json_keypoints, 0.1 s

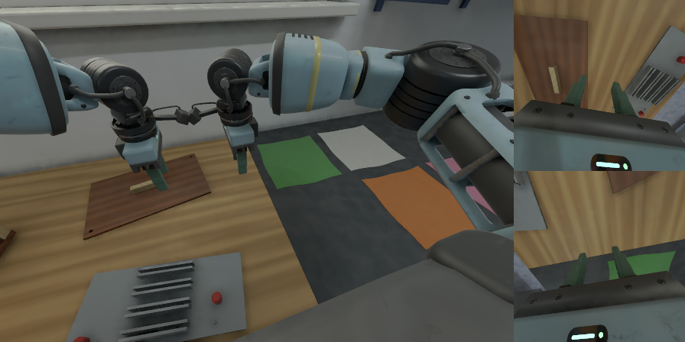R 535 -92 162, -1 0 -100, 100 0 -1, 45. L 539 94 163, 0 1 -100, -100 0 0, 46. Base. Head -18 45. Camera 186 -25 483, 67 -22 -71, -31 -95 0
{"right": {"points": [535.9, -92.2, 281.7, 502.5, -92.2, 161.8, 567.9, -92.3, 161.5]}, "left": {"points": [538.5, 92.6, 283.1, 505.9, 93.5, 163.0, 571.8, 93.7, 163.2]}, "base": [0.0, 0.0, 0.000], "head": [-0.315, 0.788]}

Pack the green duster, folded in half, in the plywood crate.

{"right": {"points": [536.9, -92.5, 281.0, 503.3, -92.5, 161.2, 568.8, -92.6, 160.7]}, "left": {"points": [539.5, 92.5, 282.5, 506.9, 93.4, 162.4, 572.7, 93.6, 162.6]}, "base": [2.6, -33.7, 0.000]}
